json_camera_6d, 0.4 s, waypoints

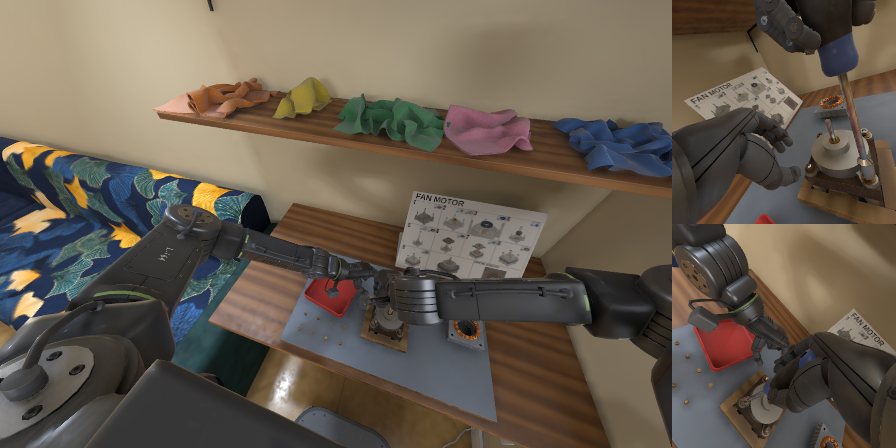R 105 177 539, -9 73 68, 6 -67 74, 20, tips 13 22 104, 20 53 105, 6 56 105, -8 36 46, -18 35 43. L 107 195 671, 42 75 51, -87 50 -2, 26, tips 12 -20 104, 20 -59 106, 5 -58 105, -8 -34 55, -18 -33 50. Base. Camera 753, 0 -70 -71
{"right": {"position": [0.105, 0.177, 0.539], "rotation": [-0.994, -0.110, -0.014, 0.064, -0.675, 0.735], "gripper": 0.020, "thumb": [0.013, 0.022, 0.104], "index": [0.020, 0.053, 0.105], "middle": [0.006, 0.056, 0.105], "ring": [-0.008, 0.036, 0.046], "little": [-0.018, 0.035, 0.043]}, "left": {"position": [0.107, 0.195, 0.671], "rotation": [0.270, 0.431, -0.861, -0.867, 0.497, -0.023], "gripper": 0.026, "thumb": [0.012, -0.020, 0.104], "index": [0.020, -0.059, 0.106], "middle": [0.005, -0.058, 0.105], "ring": [-0.008, -0.034, 0.055], "little": [-0.018, -0.033, 0.050]}, "base": [0.000, 0.000, 0.000]}

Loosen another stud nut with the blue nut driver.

{"right": {"position": [0.105, 0.181, 0.539], "rotation": [-0.816, 0.349, -0.461, -0.577, -0.535, 0.617], "gripper": 0.005, "thumb": [0.013, 0.032, 0.102], "index": [0.020, 0.051, 0.105], "middle": [0.005, 0.050, 0.103], "ring": [-0.009, 0.035, 0.047], "little": [-0.018, 0.035, 0.043]}, "left": {"position": [0.107, 0.195, 0.672], "rotation": [0.270, 0.431, -0.861, -0.867, 0.497, -0.023], "gripper": 0.026, "thumb": [0.012, -0.020, 0.104], "index": [0.020, -0.059, 0.105], "middle": [0.005, -0.059, 0.105], "ring": [-0.009, -0.034, 0.055], "little": [-0.018, -0.033, 0.049]}, "base": [0.000, 0.000, 0.000]}
